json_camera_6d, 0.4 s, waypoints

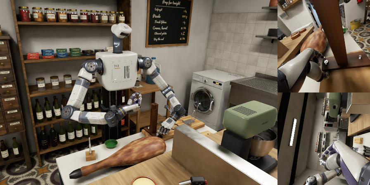R -6 12 1234, 28 -82 50, 96 22 -19, 0, tips 16 38 124, 16 56 124, 7 45 63, -10 43 56, -22 42 50. L 162 305 1457, -34 87 35, 61 -8 79, 33, tips 15 -20 125, 15 -93 125, 6 -43 74, -10 -40 66, -21 -40 59. Base. Camera 841, 3 -94 -34
{"right": {"position": [-0.006, 0.012, 1.234], "rotation": [-0.046, -0.536, -0.843, 0.958, 0.217, -0.189], "gripper": 0.000, "thumb": [0.016, 0.038, 0.124], "index": [0.016, 0.056, 0.124], "middle": [0.007, 0.045, 0.063], "ring": [-0.010, 0.043, 0.056], "little": [-0.022, 0.042, 0.050]}, "left": {"position": [0.162, 0.305, 1.457], "rotation": [-0.717, -0.484, 0.502, 0.608, -0.081, 0.790], "gripper": 0.033, "thumb": [0.015, -0.020, 0.125], "index": [0.015, -0.093, 0.125], "middle": [0.006, -0.043, 0.074], "ring": [-0.010, -0.040, 0.066], "little": [-0.021, -0.040, 0.059]}, "base": [0.000, 0.000, 0.000]}

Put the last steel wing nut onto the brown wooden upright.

{"right": {"position": [-0.006, 0.012, 1.234], "rotation": [-0.046, -0.535, -0.843, 0.958, 0.217, -0.189], "gripper": 0.000, "thumb": [0.018, 0.049, 0.120], "index": [0.018, 0.045, 0.121], "middle": [0.007, 0.045, 0.063], "ring": [-0.010, 0.043, 0.056], "little": [-0.022, 0.042, 0.051]}, "left": {"position": [0.154, 0.301, 1.455], "rotation": [-0.840, -0.491, 0.232, 0.376, -0.216, 0.901], "gripper": 0.018, "thumb": [0.016, -0.029, 0.123], "index": [0.015, -0.083, 0.126], "middle": [0.006, -0.044, 0.073], "ring": [-0.010, -0.040, 0.066], "little": [-0.021, -0.040, 0.059]}, "base": [0.000, 0.000, 0.000]}
